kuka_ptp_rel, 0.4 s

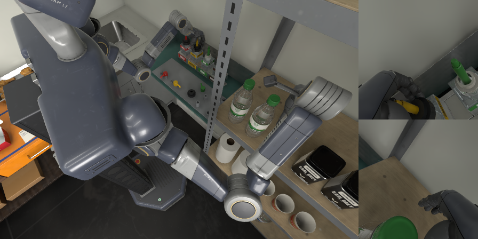R joints 63 69 -42 94 70 -99 -7, 493 -357 1230, 0 0 -100, 94 34 0, 96, tips 15 -12 123, 21 106 124, 4 106 125, -13 107 122, -28 104 102. L joints 15 35 -14 86 5 -84 5, 595 248 1039, -1 0 -100, -99 -10 1, 38, tips 16 -20 124, 24 -73 125, 6 -73 125, -10 -41 63, -21 -40 57. Torso joints 716. Base. Camera 59 -432 1744, 23 43 -87, 82 -57 -7

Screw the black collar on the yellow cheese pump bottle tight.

L: PTP_REL {A1 7.15, A2 8.62, A3 0.11, A4 -14.39, A5 29.50, A6 -5.92, A7 -46.80}
L: GRIP(23.3)
L: SET_thumb({thumb_x -0.7, thumb_y -1.1, thumb_z -0.1})
L: SET_index({index_x 0.0, index_y 1.0, index_z -0.1})
L: SET_middle({middle_x 0.0, middle_y 1.2, middle_z -0.1})
L: SET_ring({ring_x 0.1, ring_y -0.5, ring_z -2.9})
L: SET_little({little_x -0.5, little_y -0.4, little_z -2.2})
